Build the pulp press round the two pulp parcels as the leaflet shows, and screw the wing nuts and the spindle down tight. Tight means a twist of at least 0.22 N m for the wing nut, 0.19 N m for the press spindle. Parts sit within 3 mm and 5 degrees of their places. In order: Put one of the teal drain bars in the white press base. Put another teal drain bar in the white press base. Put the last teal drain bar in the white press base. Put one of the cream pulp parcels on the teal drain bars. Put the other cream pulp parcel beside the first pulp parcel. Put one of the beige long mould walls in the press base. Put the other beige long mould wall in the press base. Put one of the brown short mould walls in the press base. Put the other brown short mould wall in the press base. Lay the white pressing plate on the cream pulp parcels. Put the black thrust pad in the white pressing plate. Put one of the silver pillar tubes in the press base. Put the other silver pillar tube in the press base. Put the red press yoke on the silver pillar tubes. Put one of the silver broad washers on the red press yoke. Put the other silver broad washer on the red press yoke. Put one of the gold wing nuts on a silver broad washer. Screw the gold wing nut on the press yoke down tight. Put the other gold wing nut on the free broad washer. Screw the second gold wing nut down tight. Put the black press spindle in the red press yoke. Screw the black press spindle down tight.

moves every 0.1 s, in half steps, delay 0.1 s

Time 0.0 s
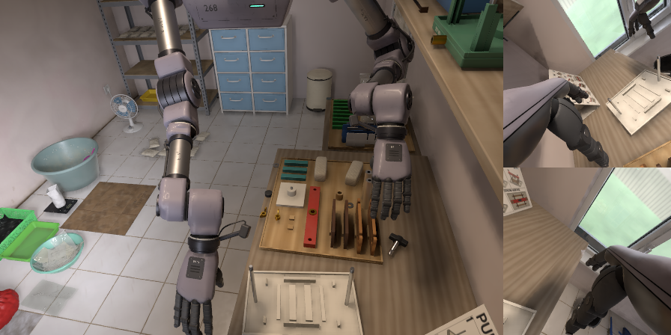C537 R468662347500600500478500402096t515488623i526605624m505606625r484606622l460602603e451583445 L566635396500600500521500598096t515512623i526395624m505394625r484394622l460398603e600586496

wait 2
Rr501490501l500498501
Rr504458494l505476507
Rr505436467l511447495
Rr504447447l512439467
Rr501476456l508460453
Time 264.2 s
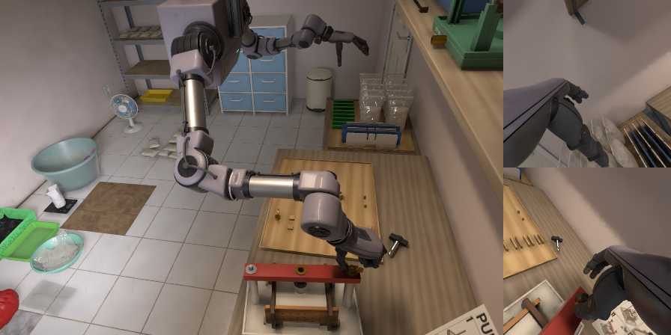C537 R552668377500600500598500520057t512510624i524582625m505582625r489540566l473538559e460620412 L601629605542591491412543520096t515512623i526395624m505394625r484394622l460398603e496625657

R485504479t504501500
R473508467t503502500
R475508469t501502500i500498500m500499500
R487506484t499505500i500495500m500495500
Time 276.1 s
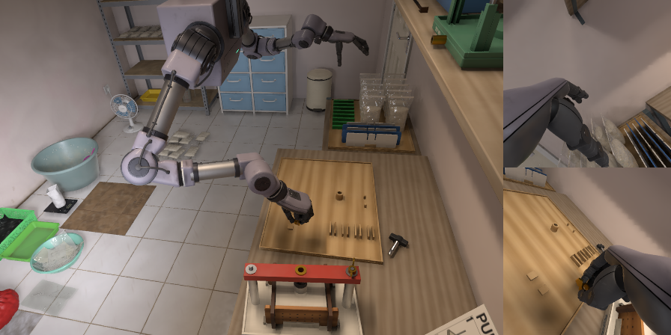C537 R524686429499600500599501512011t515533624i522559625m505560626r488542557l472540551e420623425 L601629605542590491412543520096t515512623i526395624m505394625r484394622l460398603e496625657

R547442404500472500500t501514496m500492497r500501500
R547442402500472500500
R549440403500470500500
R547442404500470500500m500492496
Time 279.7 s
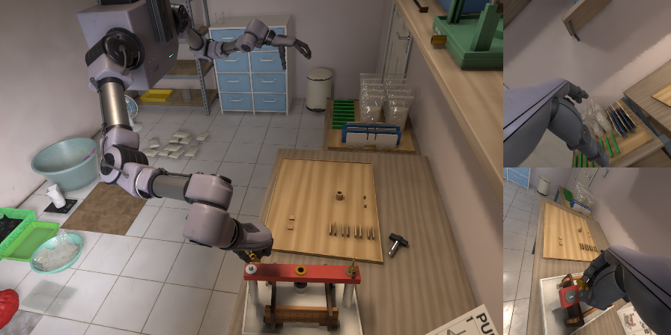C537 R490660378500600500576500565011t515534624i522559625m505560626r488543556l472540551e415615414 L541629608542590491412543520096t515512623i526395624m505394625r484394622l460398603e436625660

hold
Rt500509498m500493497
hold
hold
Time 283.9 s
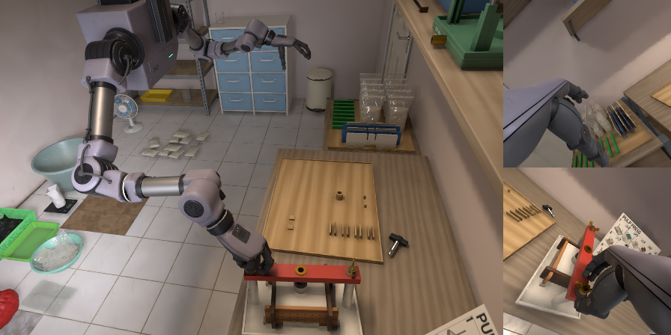C537 R489668378497600495595501470045t515517624i523577626m505577626r489540565l473538558e392624419 L541629608542590491412543520096t515512623i526395624m505394625r484394622l460398603e435625660

Rr500500501
Ri500501500
R502500502502502498500
R513494508505502497500
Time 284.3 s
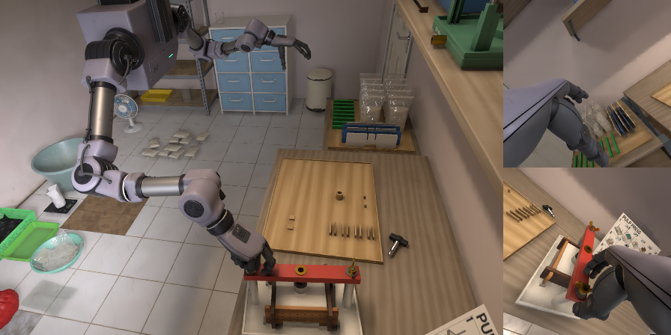C537 R489668378497600495595501470056t515511624i524582625m505582625r489540566l473538559e392624419 L541629608542590491412543520096t515512623i526395624m505394625r484394622l460398603e435625660

R528488515509500495500
R545490512509500495500
R552496505
R550500490
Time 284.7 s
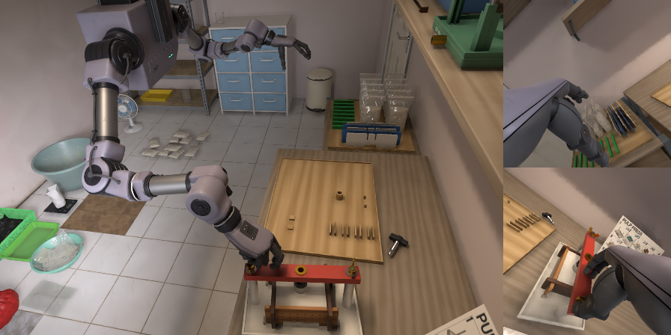C537 R495666380500600500595500469056t515511624i524582625m505582625r489540566l473538559e397627420 L541629608542590491412543520096t515512623i526395624m505394625r484394622l460398603e435625660

R545500473498498500500
R525498458
R504498450t500504500
R479498454t499505500
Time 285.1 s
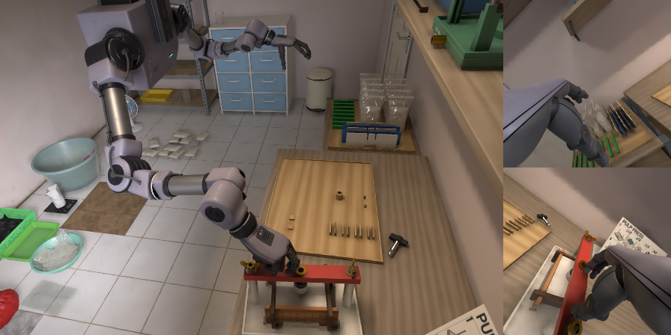C537 R503666375500600500595500470058t516509624i524582625m505582625r489540566l473538559e411629424 L541629608542590491412543520096t515512623i526395624m505394625r484394622l460398603e435625660

R461500465500498500500
R451502488500496500500
R450502510t497499500
R460502532500496500500
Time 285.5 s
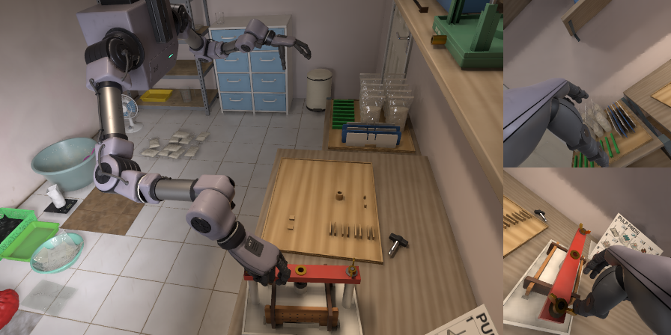C537 R496666369500600500596500471052t516516624i524582625m505582625r489540566l473538559e406625419 L541629608542590491412543520096t515512623i526395624m505394625r484394622l460398603e435625660

R476504547t498496500
R499504553502496500500t500495500
R520502548500496500500t501494500
R539500533500496500500
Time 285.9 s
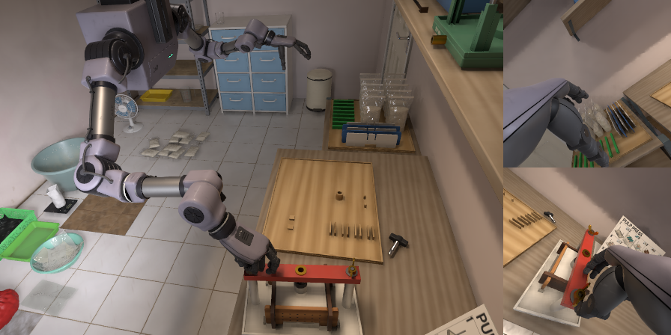C537 R492666378500600500597500474055t512513624i524582625m505582625r489540566l473538559e395623418 L541629608541591491412542520096t515512623i526395624m505394625r484394622l460398603e435625660

R550500515500496500500t503498500
R550500490502494500500t504501501
R542500471500494500500
R522498457500496500500t502505501
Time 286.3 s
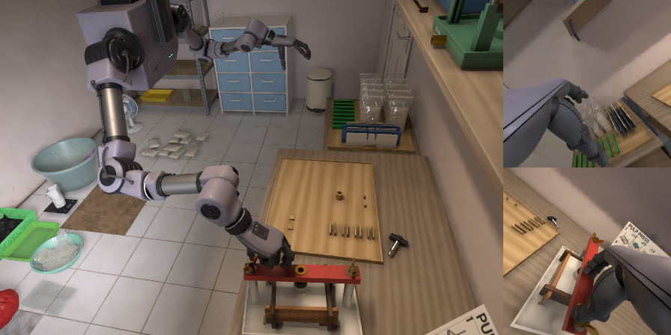C537 R501667379500600500597501478062t515505624i524582625m505582625r489540566l473538559e406629423 L541629608542590491412543520096t515512623i526395624m505394625r484394622l460398603e435625660

R500500453500496500500t501507500
R475500457498494500500t499507500
R459500469498494500500
R449502491500494500500t497502499
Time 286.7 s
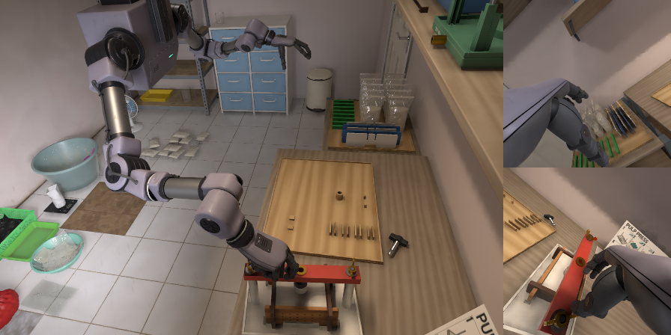C537 R500667371500600500598500481053t518514625i524582625m505582625r489540566l473538559e411625421 L541629608542590491412543520096t515512623i526395624m505394625r484394622l460398603e435625660

R451502516500494500500t496499499
R463502536500492500500t497497499
R481504552500492500500t498494500
R505502552502494500500t500494500
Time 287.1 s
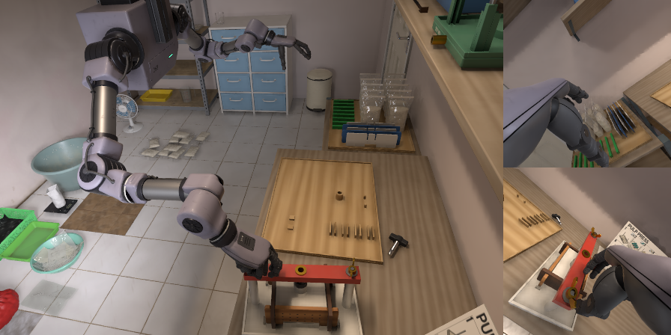C537 R492667374500600499599500486051t513516624i524582625m505582625r489540566l473538559e398622416 L541629608541591491412543520096t515512623i526395624m505394625r484394622l460398603e435625660

R526502547502494500500t501494501
R542500527502494500500
R551500509500494500500t503499501
R547500484500494500500t504502500
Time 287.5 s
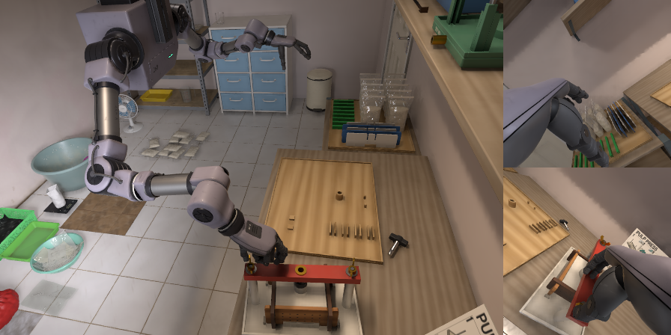C537 R497667382499600500600501491061t512506624i524582625m505582625r489540566l473538559e400626420 L541629608542591491412543520096t515512623i526395624m505394625r484394622l460398603e435625660

R538500468500494498500t503505500
R516500454500494498500t502507500
R494498450498494500500t500507500
R470498460498494500500t498506500
